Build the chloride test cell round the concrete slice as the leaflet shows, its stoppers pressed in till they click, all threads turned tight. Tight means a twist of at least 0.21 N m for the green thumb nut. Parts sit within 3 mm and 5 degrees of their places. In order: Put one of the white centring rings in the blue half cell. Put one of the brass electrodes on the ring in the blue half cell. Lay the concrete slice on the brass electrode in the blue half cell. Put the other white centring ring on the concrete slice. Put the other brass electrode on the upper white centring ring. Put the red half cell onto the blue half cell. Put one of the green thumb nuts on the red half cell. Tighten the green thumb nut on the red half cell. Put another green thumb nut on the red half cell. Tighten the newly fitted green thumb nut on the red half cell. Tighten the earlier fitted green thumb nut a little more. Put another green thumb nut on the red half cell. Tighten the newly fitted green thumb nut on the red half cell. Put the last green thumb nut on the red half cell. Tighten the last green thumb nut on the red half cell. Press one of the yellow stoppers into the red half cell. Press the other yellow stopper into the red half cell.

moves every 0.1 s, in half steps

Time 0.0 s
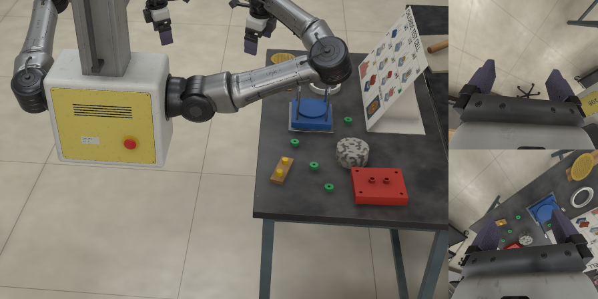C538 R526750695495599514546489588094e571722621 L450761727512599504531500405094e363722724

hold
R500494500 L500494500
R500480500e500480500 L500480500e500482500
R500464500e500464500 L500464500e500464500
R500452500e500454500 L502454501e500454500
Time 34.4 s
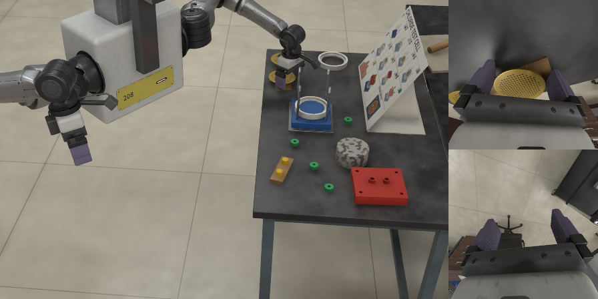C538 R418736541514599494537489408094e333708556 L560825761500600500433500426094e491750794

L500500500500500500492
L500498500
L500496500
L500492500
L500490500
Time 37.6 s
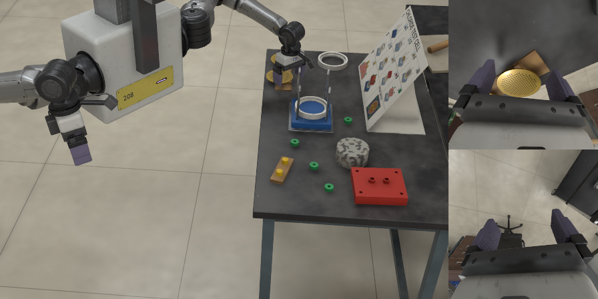C538 R418736541514599494537489408094e333708556 L558822758499600500419500441094e491748794

L491532511
L490518513
L490506513
L495500509
L498500503
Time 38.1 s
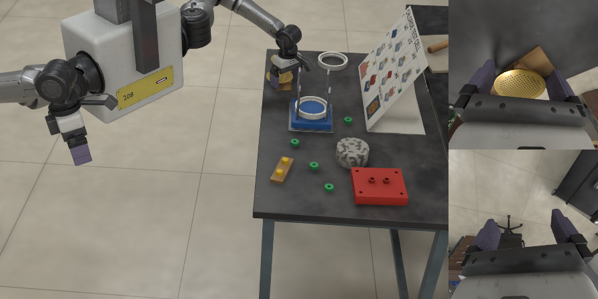C538 R418736541514599494537490408094e333708556 L556825761500600500419500442094e489748794

hold
L500500500500500500493
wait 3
L500500500500500500492
hold
L500498500
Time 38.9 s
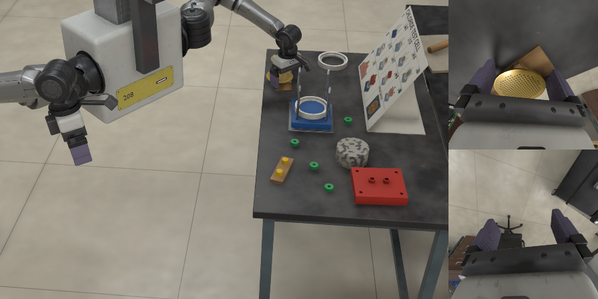C538 R418736541514599494537490408094e333708556 L556826761500600500419500442093e489748794

L500494500
L500492500
L500492500
L500492500
hold
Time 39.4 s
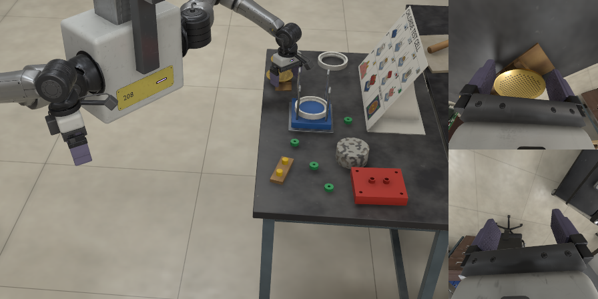C538 R418736541514599494537489408094e333708556 L556824761500600500419500442093e488747795

hold
hold
L500490500
L501480498e492498502
L502466497e489496503
L504452489498500499500
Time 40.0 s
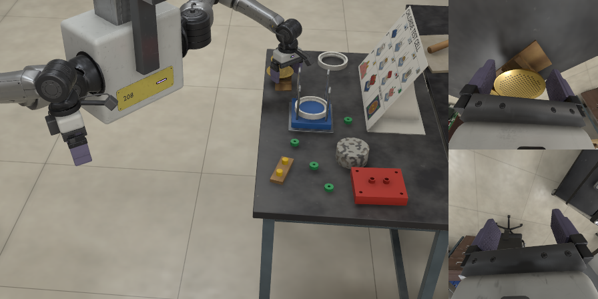C538 R418736541514599494537490408094e333708556 L556818760500600500419500442093e487747795

L511440474497498498500
L516434461498498496500e513490498
L522432448496498495500e520496498
L524434440493498496500e527498498
L524438437493498496500e539500493
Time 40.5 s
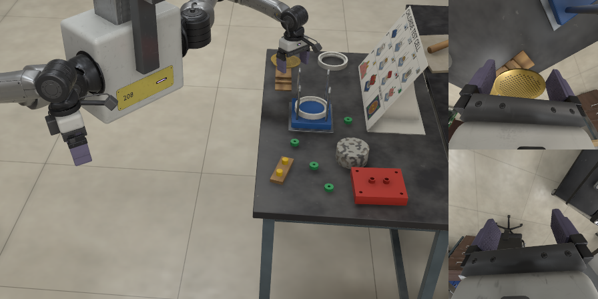C538 R418736541514599494537490408094e333708556 L561800748504600495420500440093e491745794

L525436436494498494500e538496495
L525436436494496494500e546502490
L525438436493496496500
L527444432493498496500
L529450429493498496500
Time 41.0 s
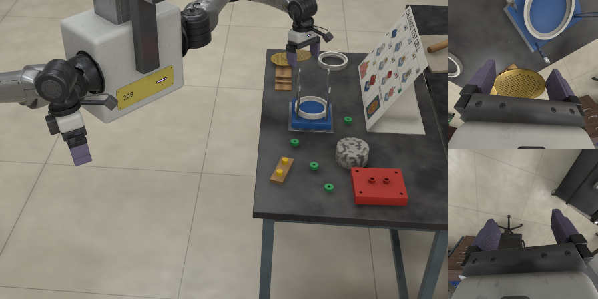C538 R418736541514599494537490408094e333708556 L568784730509599490422501438093e504744791

L531456425492498493500
L531464421492498493500e571502471
L531474418493496496500
L531482418493496496500
L529492429493498496500
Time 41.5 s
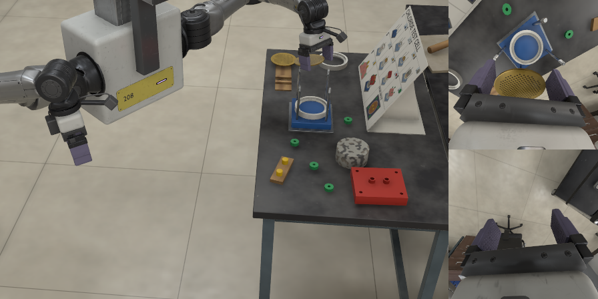C538 R418736541514599494537489408094e333708556 L577777708514598484424500435093e523743783

L523506442496500495500
L516526458498498496500
L510544471
L505560484498500499500
L502574497
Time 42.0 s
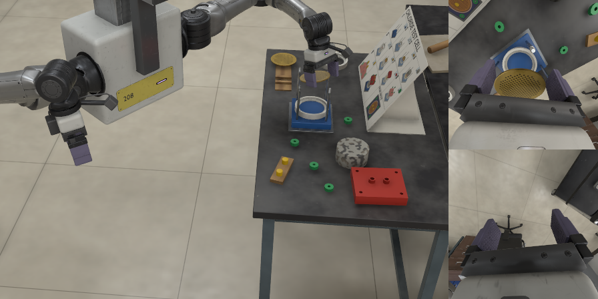C538 R418736541514599494537489408094e333708556 L580788699516597482424500435093e531741778

Re498500499 L499582502e501504498
L499582502e505504496
L500570500e510500492
L500558500e509502493
L500538500
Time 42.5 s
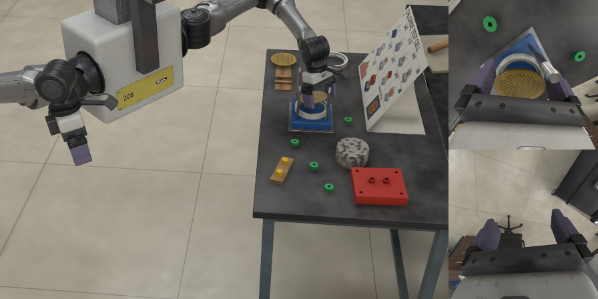C538 R418736541514599494537490408094e333708556 L580806699516597482424500435093e533742777

L499522502
hold
L500502500
hold
hold
L500502500
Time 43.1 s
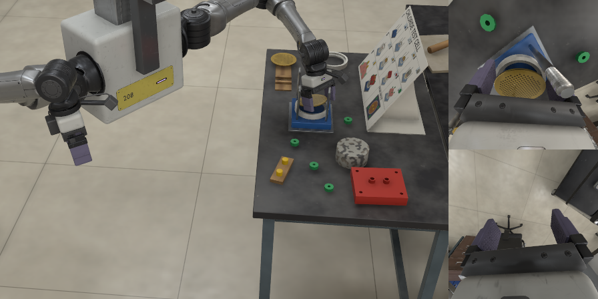C538 R418736541514599494537489408094e333708556 L580809699516597482424500435093e534742776

L502506501500502500500
L502510501
L500514500
L500512500
L499506502
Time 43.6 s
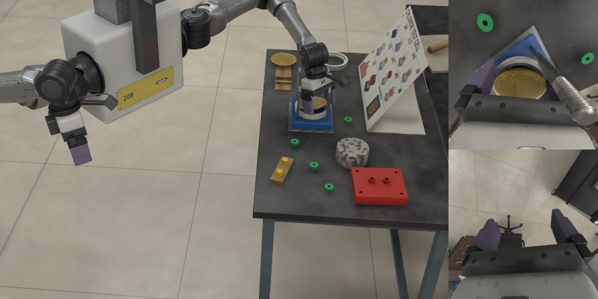C538 R418736541514599494537489408094e333708556 L580812699516597481424500436093e535742776

L499502502
hold
hold
L500500500500500500510
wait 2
L501500498
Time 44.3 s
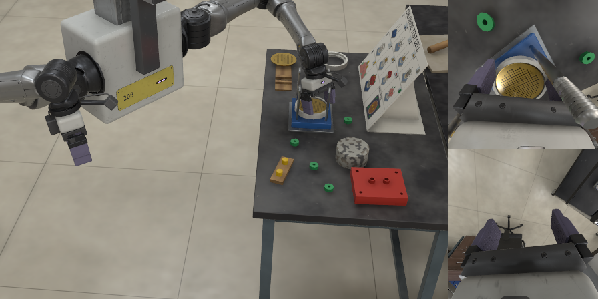C538 R418736541514599494537489408094e333708556 L580812699516597482424500436094e535742776

L502500497
L502498497
L504496498
hold
L500500500
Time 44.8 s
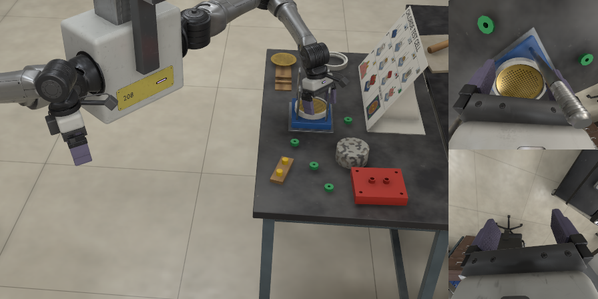C538 R418736541514599494537490408094e333708556 L581812699516597481424500436094e535742775

hold
hold
L500486500
L500470500
L500442500
L500420500
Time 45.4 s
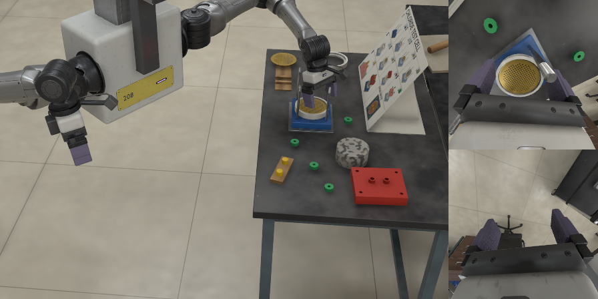C538 R418736541514599494537490408094e333708556 L580803699516597481424500436094e534742776

L500402500
L502398497e493506503
L504416486504504498500
L506440471509510493500
L509472450515516490500
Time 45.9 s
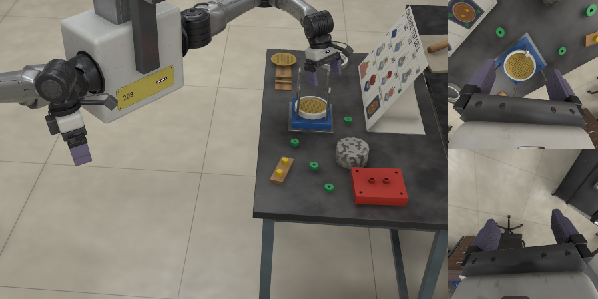C538 R418736541514599494537490408094e333708556 L581781695519597485421506440094e535742776

L512500433520520486500
L513520424522522483500
L512532421524524484500
L513536419524524487500
L513536419524524487500
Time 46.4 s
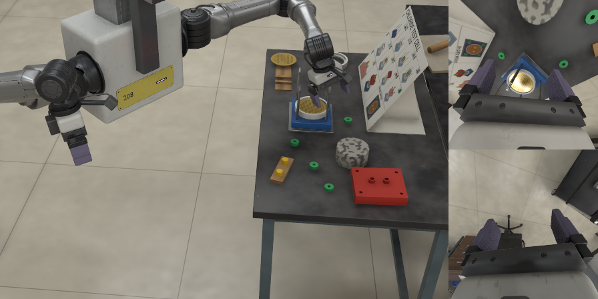C538 R418736541514599494537490408094e333708556 L585788674530595501412528462094e553741756

L513534419525524485500
L513534419527524486500e555504397
L513534419528524489500e547500395
L515532420527524490500e538504394
L512534421528522491500
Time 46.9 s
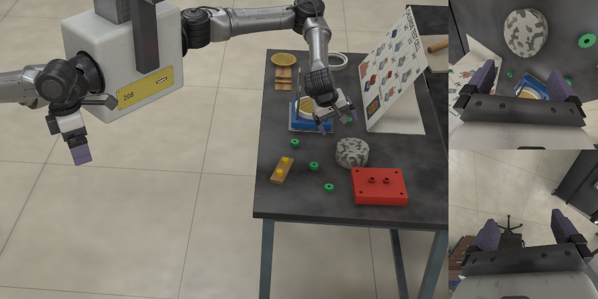C538 R418736541514599494537489408094e333708556 L589797652543589516411544492094e567742728

L511534423530522490500
L510532425528520491500
L511528432525518494500
L508518451516514496500
L505512473511508497500
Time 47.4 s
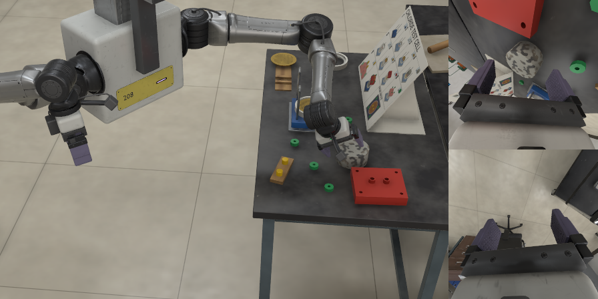C538 R418736541514599494537489408094e333708556 L591804635551581528414549516094e571745702

L502506489
hold
L501500498500500500500
hold
L500500500
hold
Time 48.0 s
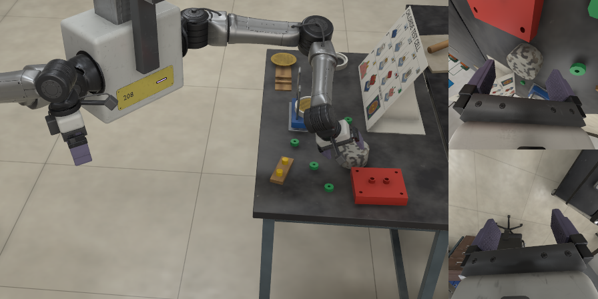C538 R418736541514599494537489408094e333708556 L591805634552581529414549517094e571746699

L503506502496500507500
L510514503492500514500
L515522507487500522500
L515528509481500531500
L516532508481500535500
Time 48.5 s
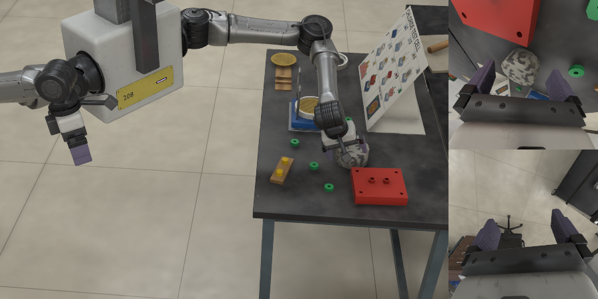C538 R418736541514599494537489408094e333708556 L594809635538590521408536513094e570747704

L518532509482500534500
L517530506480500533500
L516532508480500533500
L515538509481500531500
L514544511484500527500
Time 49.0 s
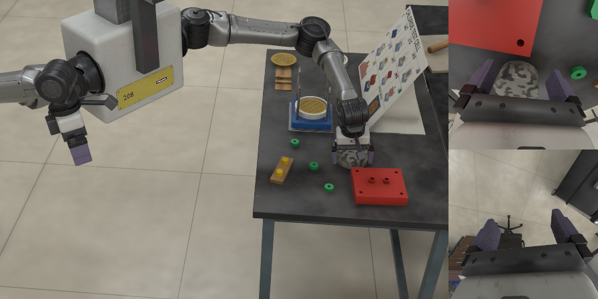C538 R418736541514599494537489408094e332708556 L599819637508600504401507510094e570752710

L510542515490500517500
L504536516
L501520517
L500506516
L501500510
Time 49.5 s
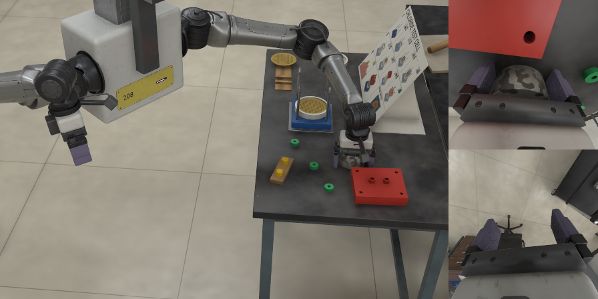C538 R418736541514599494537490408094e333708556 L600826641500600500400500510094e569756713

hold
hold
L500500500500500500488
hold
hold
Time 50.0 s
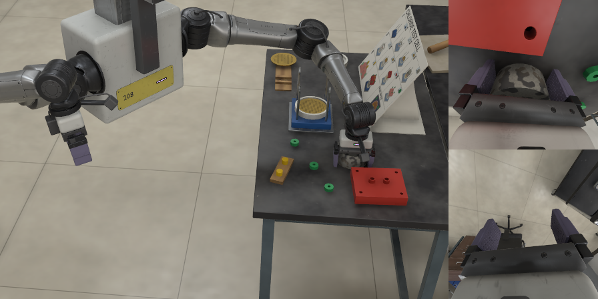C538 R418736541514599494537490408094e333708556 L600826642500600500400500510094e569756713

hold
L500498500
L500494500
L501490498
L503486499
L503482499
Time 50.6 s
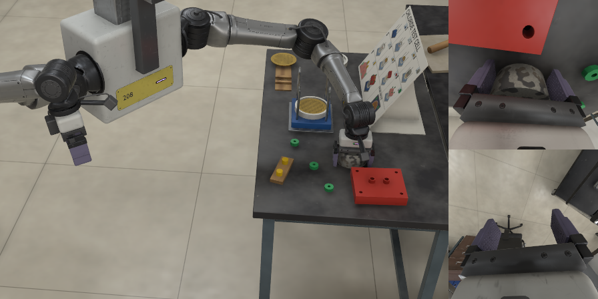C538 R418736541514599494537490408094e333708556 L600825642500600499400500510094e569755714

hold
L503490499
L503488499
L503488499504500500500
hold
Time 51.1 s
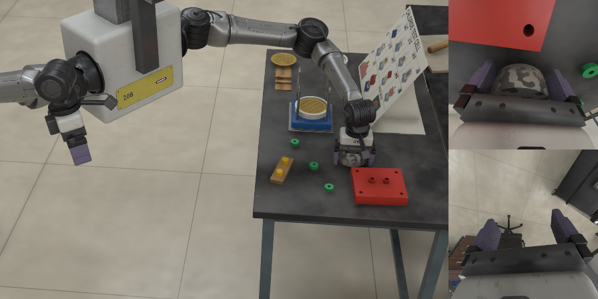C538 R418736541514599494537490408094e333708556 L600824641500600499400500510094e569755714

hold
hold
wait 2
L503494502
hold
hold
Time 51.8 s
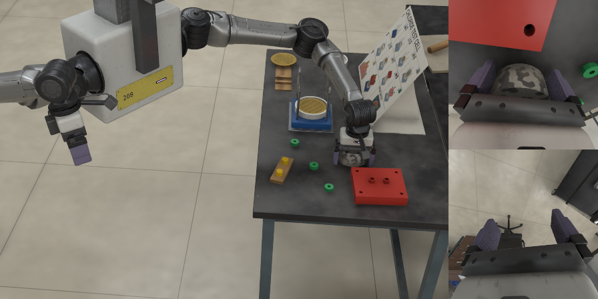C538 R418736541514599494537490408094e333708556 L600824642500600500400500510094e569755714

hold
L503486499
L503478499503498499500
L502466501
L500456504503498499500
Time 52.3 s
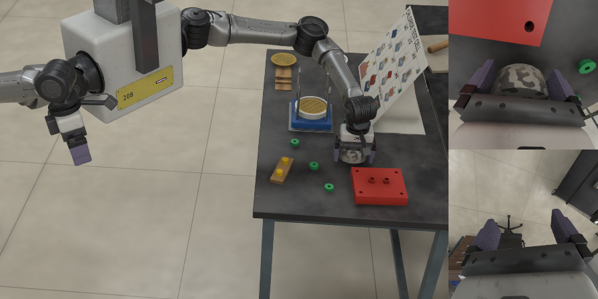C538 R418736541514599494537490408094e333708556 L600820642500600500400500508094e569753714

L497440512503494499500e500472519
L495430520502490501500e499466529
L493424531502486501500e495466539
L489420538503482499500e491468550
L486416543503478499500e489468554
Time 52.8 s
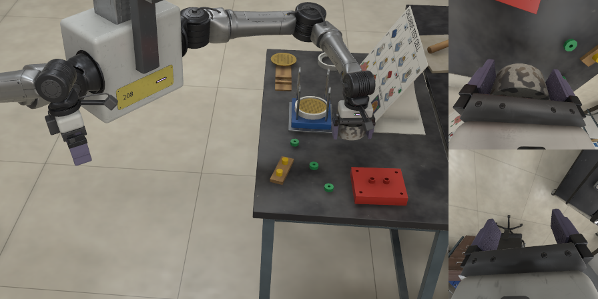C538 R418736541514599494537490408094e332708555 L597801649500600500400500495094e568746723

L484418546502478501500e486472555
L484422551502478501500
L482430557502476501500
L478440564503474499500
L476448572503474499500
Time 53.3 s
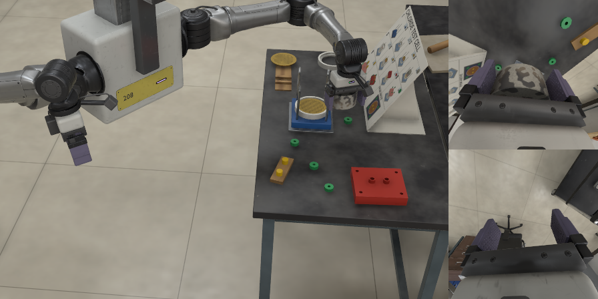C538 R418736541514599494537489408094e333708556 L592783664501600500404501473094e563740739

L473458577502476501500
L472468581502476501500
L471480583502476501500
L470490585502478501500
L473496580503480502500
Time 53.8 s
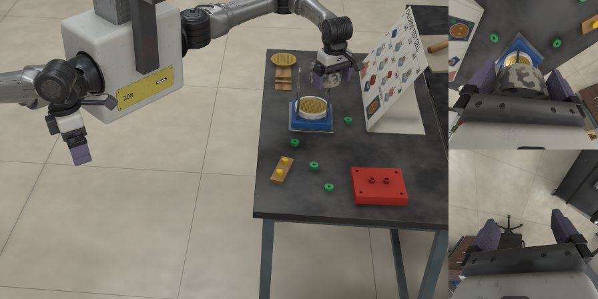C538 R418736541514599494537490408094e333708556 L584778686501600500412501453094e551740759

L477498570503482502500
L481506554502486501500
L487518541502490501500
L491532527502494501500
L495546516503496502500
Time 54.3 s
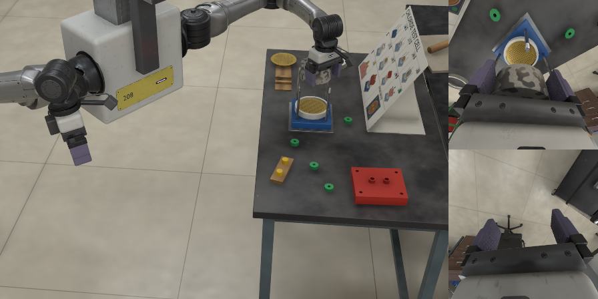C538 R418736541514599494537490408094e333708556 L579785698501600500417501444094e541740770

L499560506
L502570501
L502570501
L502566501
L502554501
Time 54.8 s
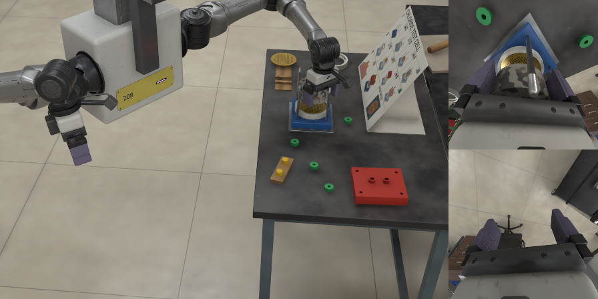C538 R418736541514599494537490408094e333708556 L579805698500600500417501444094e542741769

L502540501
L502524501
L500512500
hold
hold
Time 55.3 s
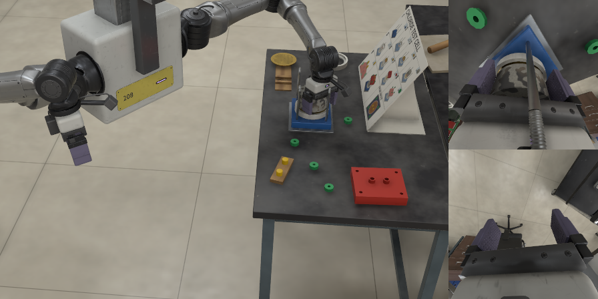C538 R418736541514599494537490408094e333708556 L579811698500600501418501443094e543741768

hold
L502494501501500503500
hold
L502496501502498501500
L503500502502496501500
L502504501
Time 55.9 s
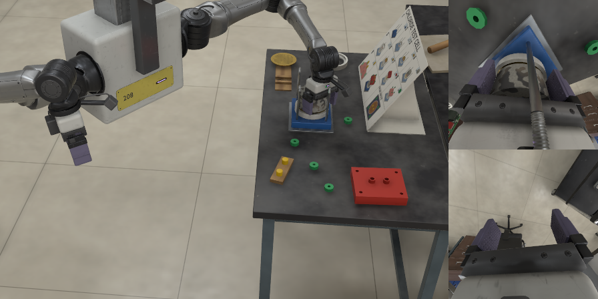C538 R418736541514599494537490408094e333708556 L579811698500600500418500442094e543741768

L501506503
L499504502
L499500502
hold
L500496500
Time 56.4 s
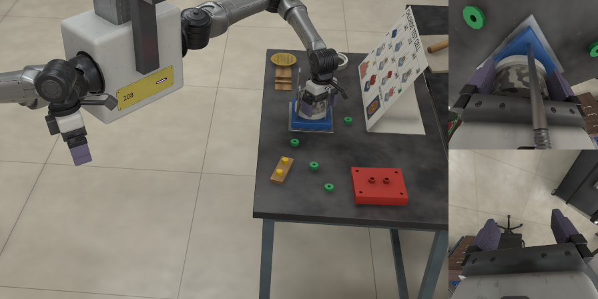C538 R418736541514599494537490408094e333708556 L579813699500600500419500442094e544741768

hold
hold
L500502500500500500510
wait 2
L501502498
hold
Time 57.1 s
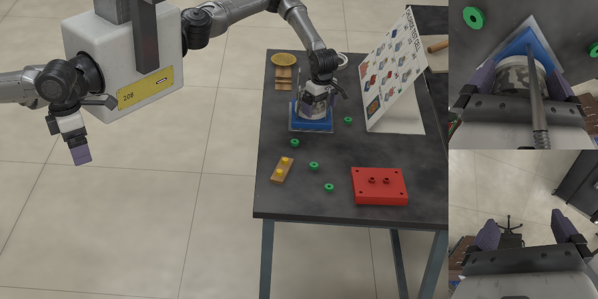C538 R418736541514599494537490408094e333708556 L579814699500600500419500442094e544741767

L503498499
L503496499
hold
hold
hold
L500486500
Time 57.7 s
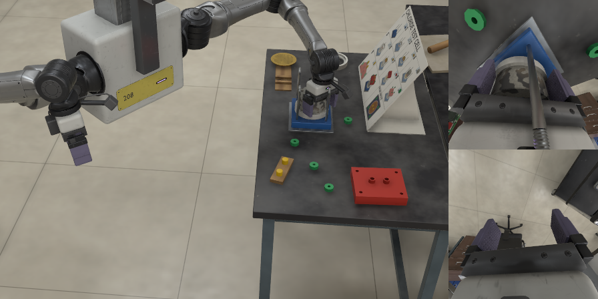C538 R418736541514599494537490408094e333708556 L580813698500600500419500442094e544741767

L500470500
L500444500
Re500498500 L500420500e487500513
L500402500
L501396503500500500472
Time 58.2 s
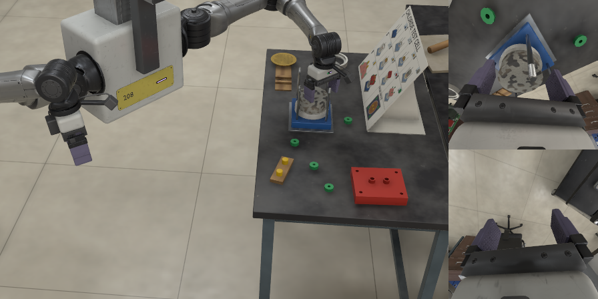C538 R418736541514599494537489408094e332708556 L580796698500600500419500442094e541741770

L502410515503498499500
L505430531505496496500
L509462555507494492500
L514492578510492487500
L517514596512490484500e445504544
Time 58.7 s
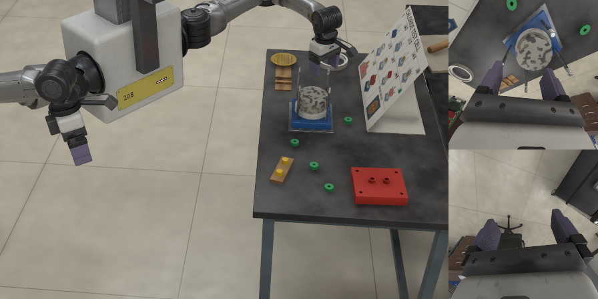C538 R418736541514599494537489408094e332708556 L582781710506600505421508439066e534740776

L520526603510490483500e438504545
L521530606511490481500e438502542
L519532607511490481500e438498537
L519532607511490481500e441498532
L519530607511490481500e442500530
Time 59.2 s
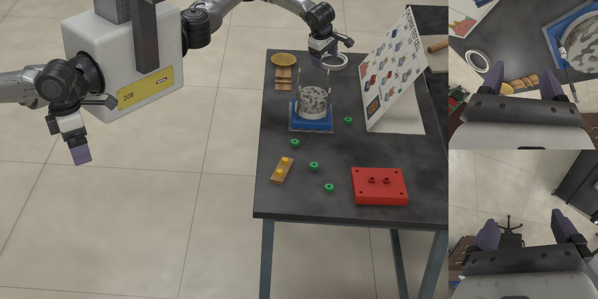C538 R418736541514599494537489408094e332708556 L587789738522596516431527433066e517740786

L518528606512490479500e445500525
L518528606511488478500e451500520
L521530606510490480500e455502517
L521530606510490480500e460506516
Re498500499 L519528607510490480500e463510511
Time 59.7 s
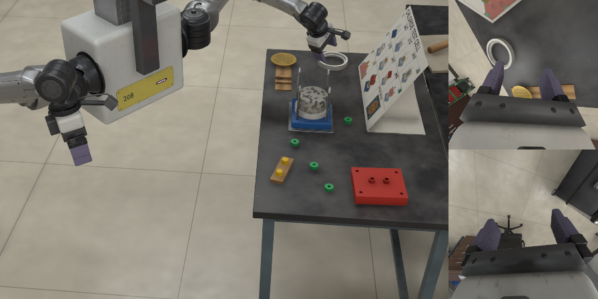C538 R418736541514599494537490408094e333708556 L593797768537589528444546431066e504741791

L519528605508490479500e467512508
L518526595508492479500e475512506
L515524584509494482500e481512505
L511516560505494487500e490514501
L506508536502496492500e495510501
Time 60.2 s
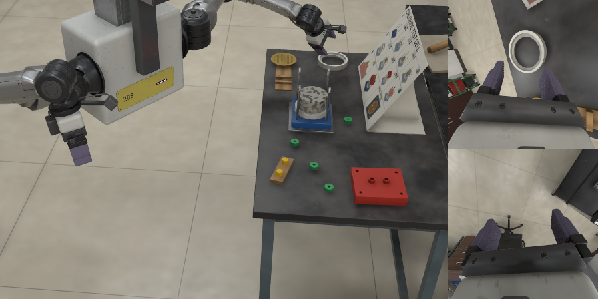C538 R418736541514599494537490408094e333708556 L597803792548579537458558431066e498744793

L505504515
hold
hold
hold
hold
hold
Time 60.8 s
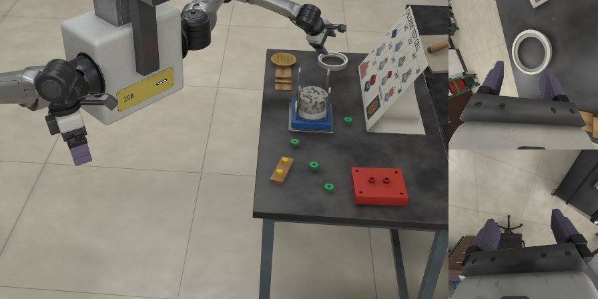C538 R418736541514599494537489408094e333708556 L597804794549578538459559431066e498745793

L499500497
hold
hold
hold
L502506504497500505500e508490498
L506512506491500511500
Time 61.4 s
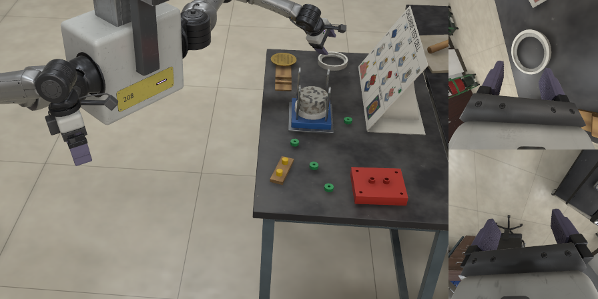C538 R418736541514599494537490408094e333708556 L597804793548579537458558430066e499744793

L511520509487500518500
L513528510481500524500
L513528513479500527500
L513528513479500527500
L514528511479500527500
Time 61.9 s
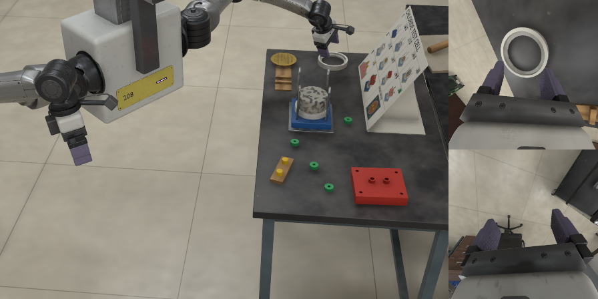C538 R418736541514599494537490408094e333708556 L601811797529593522448535422066e509743790

L514528511478500529500
L514528511478500529500
L514528511479500527500
L513532510484500523500
L509536508487500518500
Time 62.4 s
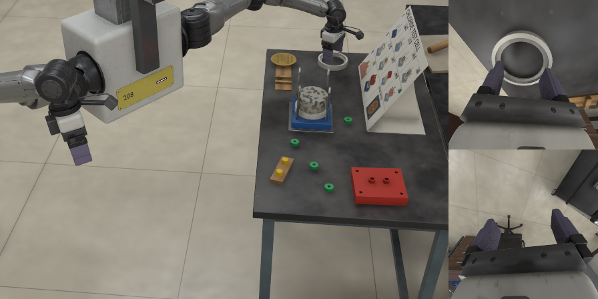C538 R418736541514599494537490408094e333708556 L604820799505600504443506418066e527747781

L504530505491500511500e538518472
L502522504498500503512
L499514502
hold
hold
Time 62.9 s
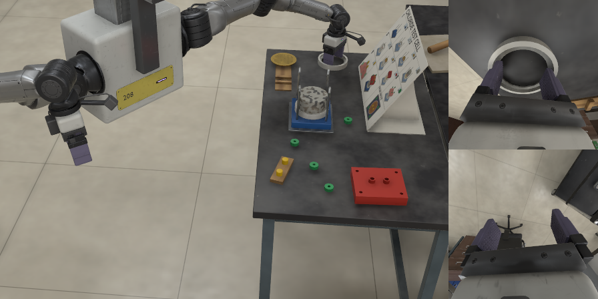C538 R418736541514599494537490408094e333708556 L605825800500600500442500418074e533749777

hold
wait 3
L500498500
L500488500
L500478500
L502472501
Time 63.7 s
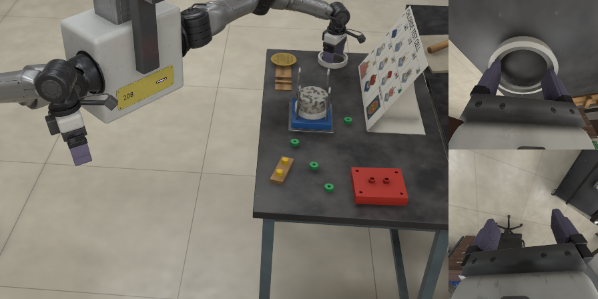C538 R418736541514599494537490408094e333708556 L605822800500600500442500418076e531748778

L502474501
L500484500
hold
hold
hold
hold
